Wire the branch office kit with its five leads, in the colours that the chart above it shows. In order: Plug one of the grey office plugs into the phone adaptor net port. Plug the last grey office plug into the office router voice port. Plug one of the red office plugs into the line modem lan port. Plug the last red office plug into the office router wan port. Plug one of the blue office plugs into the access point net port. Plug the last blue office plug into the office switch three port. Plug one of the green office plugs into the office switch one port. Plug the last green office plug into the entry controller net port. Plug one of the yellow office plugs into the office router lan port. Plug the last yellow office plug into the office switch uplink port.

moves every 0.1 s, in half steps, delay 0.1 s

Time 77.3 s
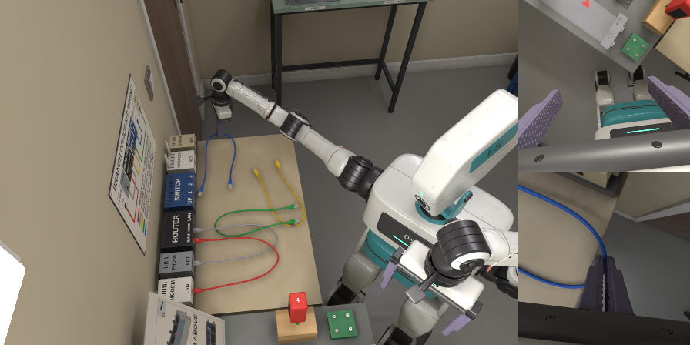C553 R448795525487599496469500595004e520758500 L570708323500600500427500569128e637672331

hold
R500500500
hold
hold
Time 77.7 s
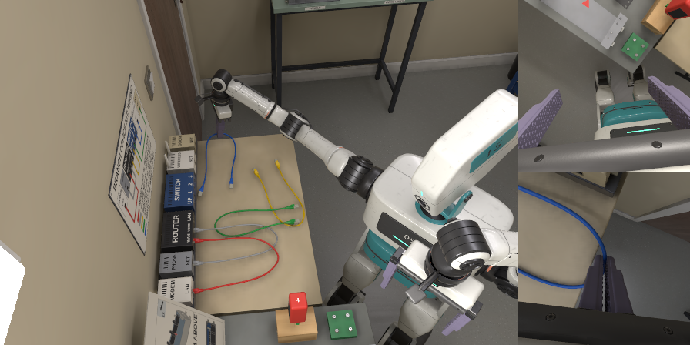C553 R448794526487599496469500595004e520758500 L570708323500600500427500569128e637672331

R508500503500496500500
R518500506500494500500
R530500510500492500500
R539500512498488499500
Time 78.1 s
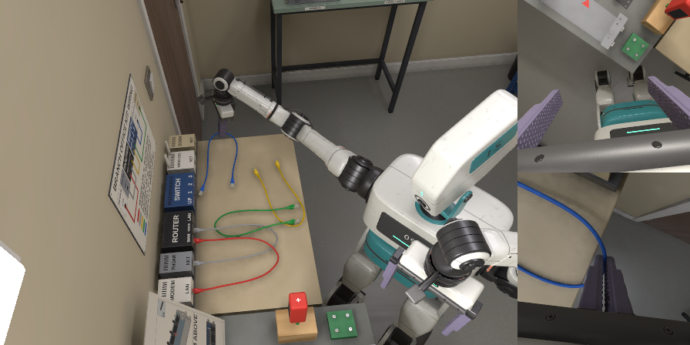C553 R452794527487599495465499594004e522760501 L570708323500600500427500569128e637672331

R534500511498488499500
R524500508501492498500
R512502504501496498500
R504500501
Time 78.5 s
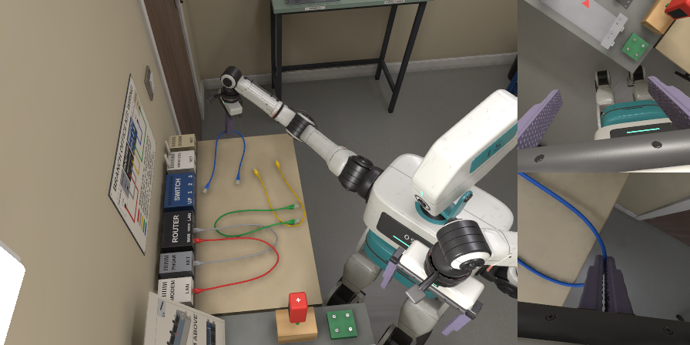C553 R457794529488599495459500591004e525762503 L570708323500600500427500569128e637672331

hold
R500500500
hold
hold
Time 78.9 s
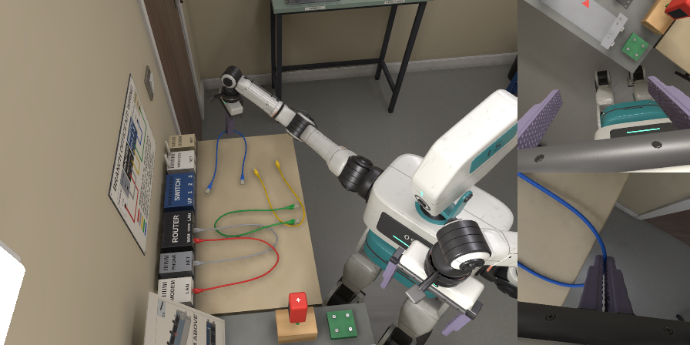C553 R457794529488599494459500591004e525762503 L570708323500600500427500569128e637672331

hold
hold
hold
hold
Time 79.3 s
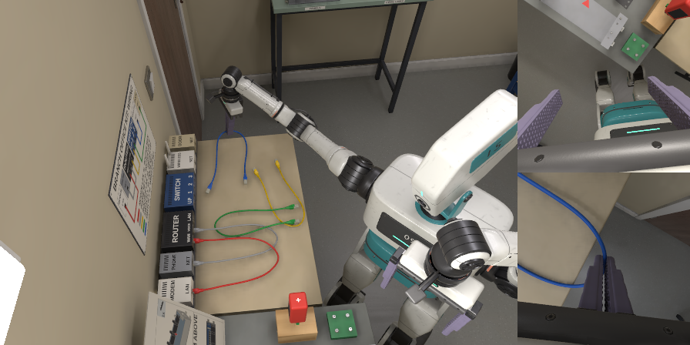C553 R457794529488599494459500591004e525762503 L570708323500600500427500569128e637672331

hold
hold
hold
R500500500500500500526
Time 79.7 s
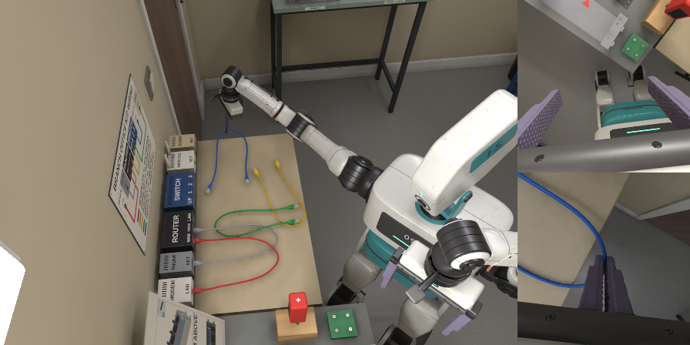C553 R457794529488599494459500591004e525762503 L570708323500600500427500569128e637672331

hold
hold
hold
hold
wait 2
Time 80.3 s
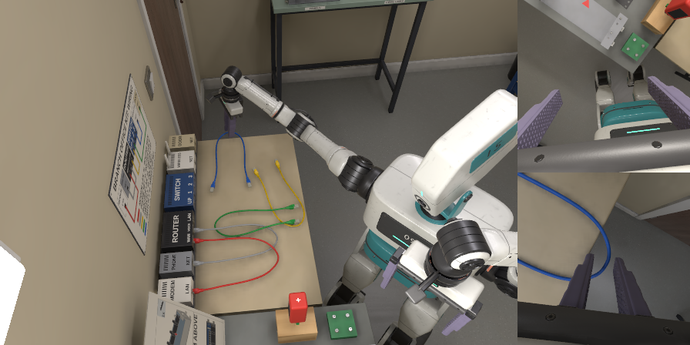C553 R457794529488599494459500591030e525762503 L570708323500600500427500569128e637672331

R500496497500502500500
R499490492500506500500
R498478476500506500500e511492506
R498468456500504500500e517480513
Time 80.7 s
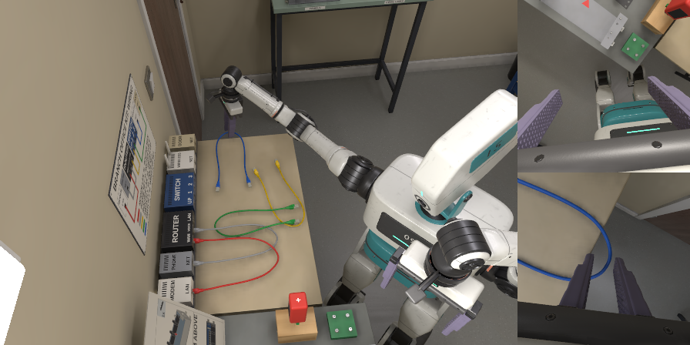C553 R457793527488599495461500592030e526761503 L570708323500600500427500569128e637672331

R496464436500498500500e515474514
R491462420500488500514e508472509
R485468408499476502500e493474502
R477476402497464500500e480480493
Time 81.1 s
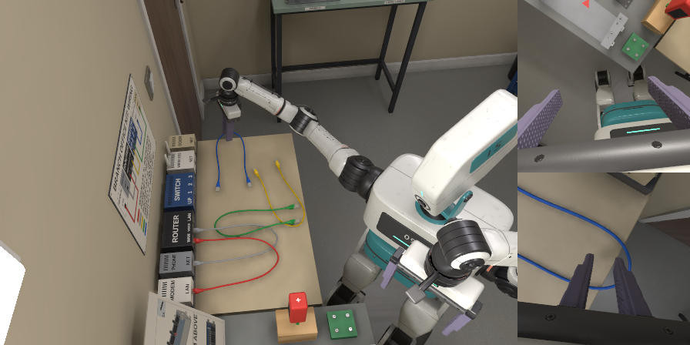C553 R456785512488599495456499590030e528755505 L570708323500600500427500569128e637672331

R472482398497456500500e467484484
R470482394498452499500e462482481
R472482395500450500500e458480476
R472482398500450500500
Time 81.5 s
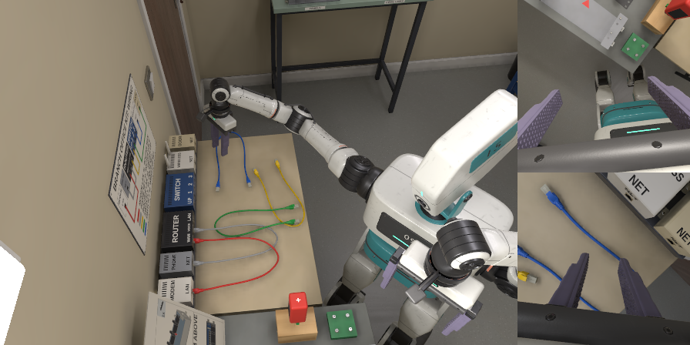C553 R450781489490599491429500570044e519751501 L570708323500600500427500569128e637672331

R473482401498452499500
R475488405498456499500
R480498424497464500500
R486504449499476502500e479498481 Le500500500
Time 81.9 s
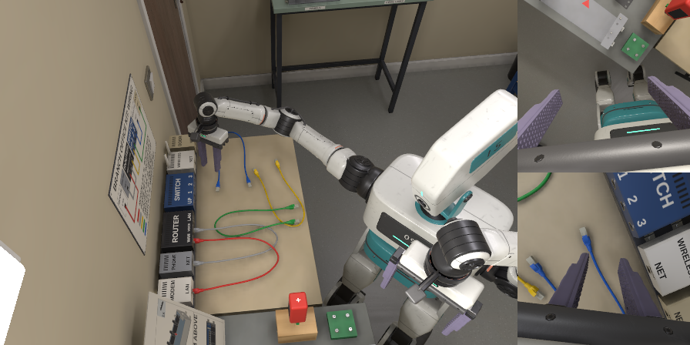C553 R444778468495599488409500541044e510747494 L570708323500600500427500569128e637672331

R494506475499488502500e489504489
R497502490
hold
hold
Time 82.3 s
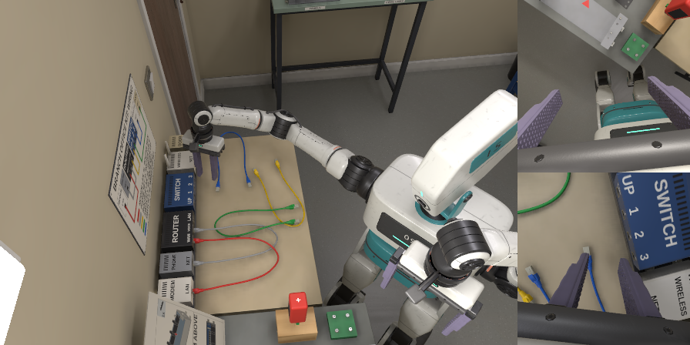C553 R443778463495599487406500533044e508747492 L570708323500600500427500569128e637672331

R502502501500498500486
R509510504500488500500
R518522506500476500500
R528538506500464500500e517530513
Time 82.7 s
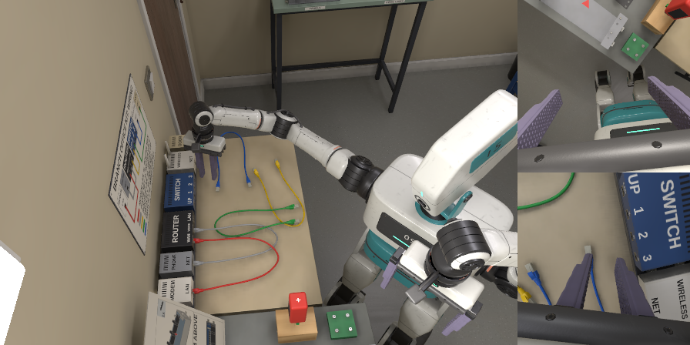C553 R445781463497599487403500524030e510749494 L570708323500600500427500569128e637672331

R534550508500458500500e525542517
R525554507500470500500e523534515
R513550503500486500500e517514513
R504536501500494497500e512510507
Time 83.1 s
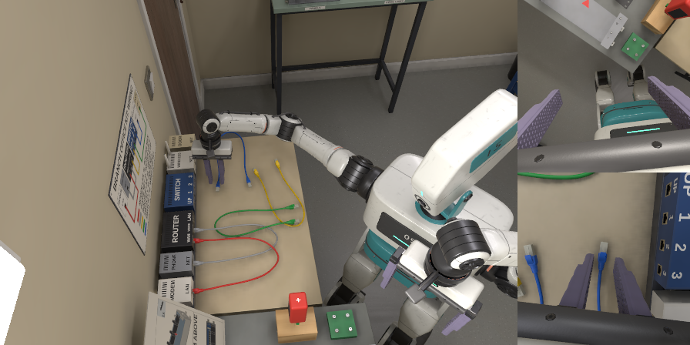C553 R450792465499599487400500502030e515756497 L570708323500600500427500569128e637672331

R500518500498498499470e502504501
R500508500
hold
R500500500
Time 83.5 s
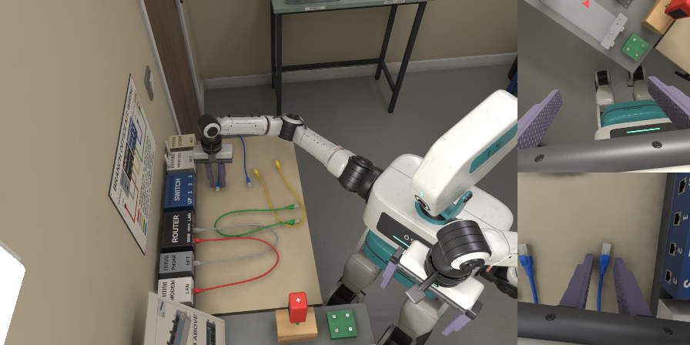C553 R450795465500599486400500501030e516756497 L570708323500600500427500569128e637673331

hold
hold
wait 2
R500488500500502500500
R499472504500508500500
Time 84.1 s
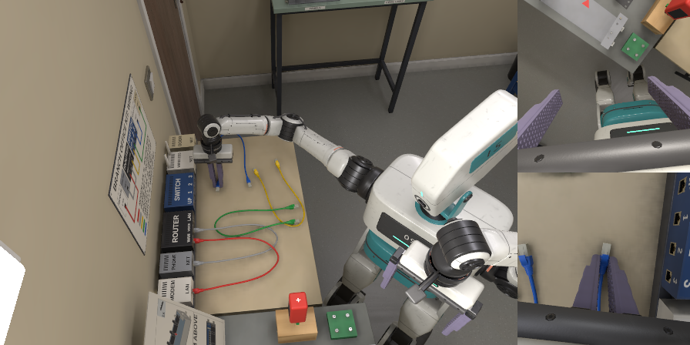C553 R450795465500599486400500502012e515756497 L570708323500600500427500569128e637673331

R497454513499526502500
R495446524497546500500
R492452537494568501500e505490506
R490462543493582502500e517496513
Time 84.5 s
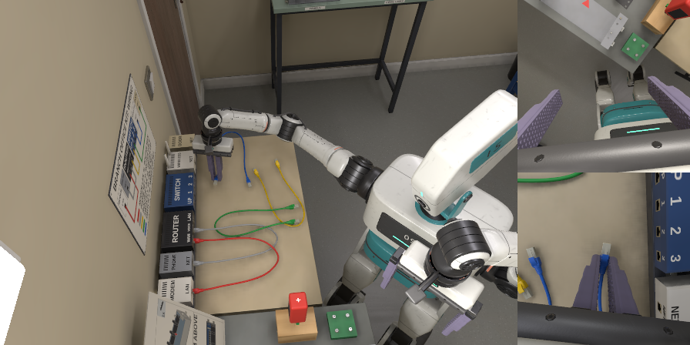C553 R449784468495599484404500527012e515755497 L570708323500600500427500569128e637673331

R489476547495586504500e520508513
R489488547496586505500e519512512
R490496546496586505500e521518511
R488498541495582506500e518516509
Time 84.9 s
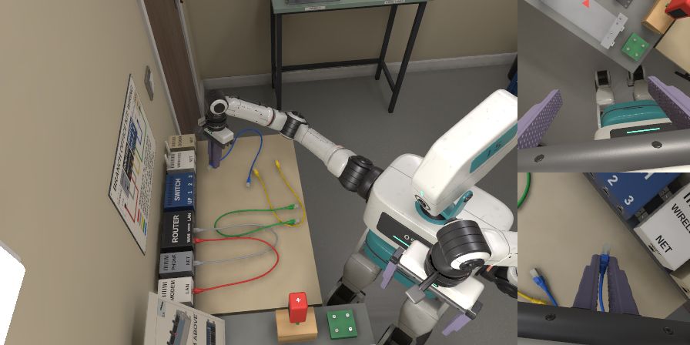C553 R447780479482598488441500581012e519757500 L570708323500600500427500569128e637672331

R482508534497566508500
R476520522500544507500
R478526509498522506500
R482522501
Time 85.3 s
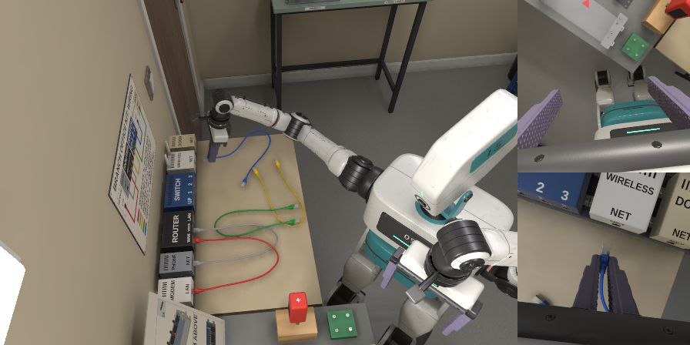C553 R443782485473596495481500598012e522760501 L570708323500600500427500569128e637672331

R490512500500500503500
hold
R501500498500500500500
hold
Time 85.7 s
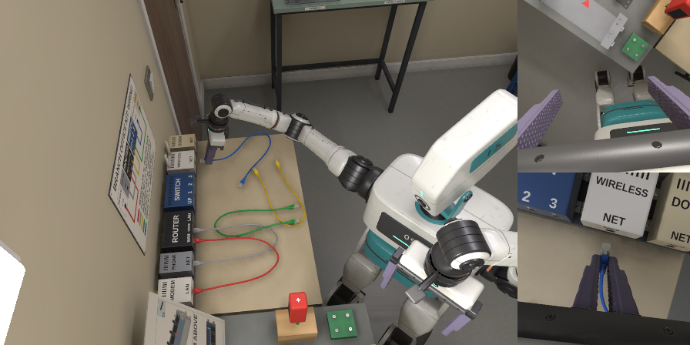C553 R441785485471596495482500598012e522760501 L570708323500600500427500569128e637672331

R500500500
R497500500
R487504497
R477508497499500502500
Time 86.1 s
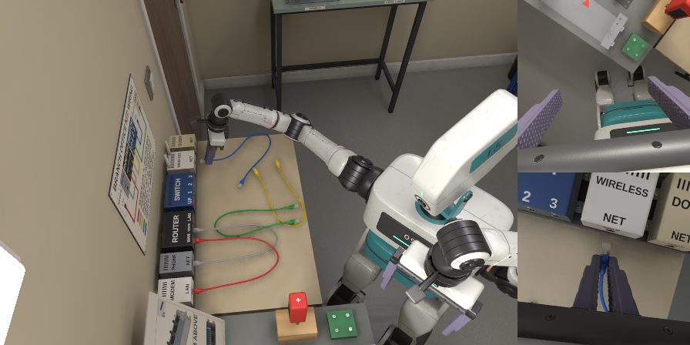C553 R440785485472596495482500598012e521760501 L570708323500600500427500569128e637672331

R477506497
R481504498
R488504499
R496508499e495506496
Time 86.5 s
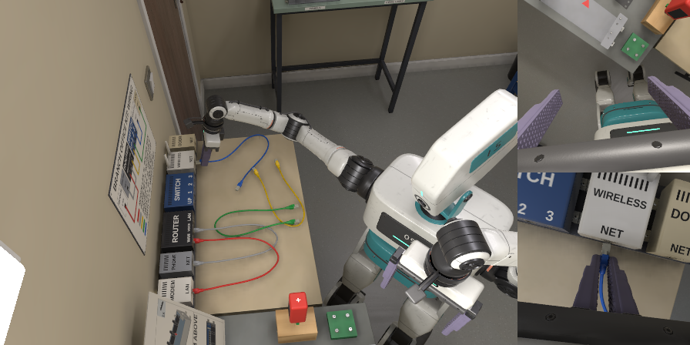C553 R436786485472596494482500598012e519759500 L570708323500600500427500569128e637672331

R496510499e498512496
R496512502
R496506509500502500500
R495502514501504496500
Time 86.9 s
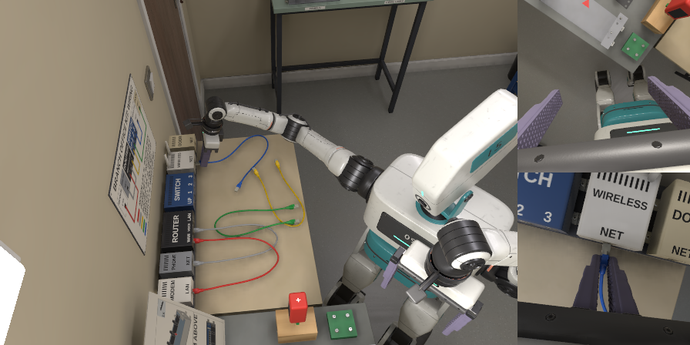C553 R436787485471596494481500598012e519760499 L570708323500600500427500569128e638672331

R496498509503510490500
R495494504505514484500
R490496497503516482500
R486496495503514487500
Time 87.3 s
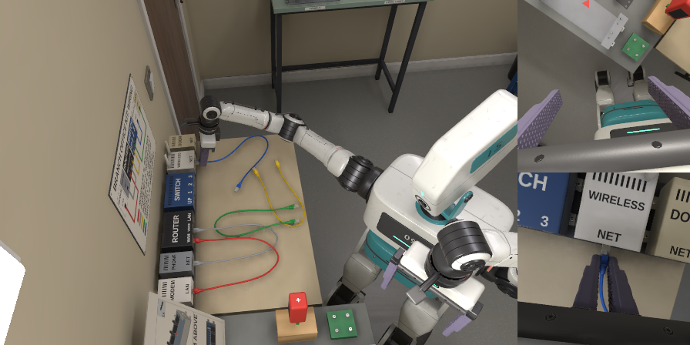C553 R435786485481598497487501599012e513754496 L570708323500600500427500569128e638672331

R490498497
hold
hold
hold
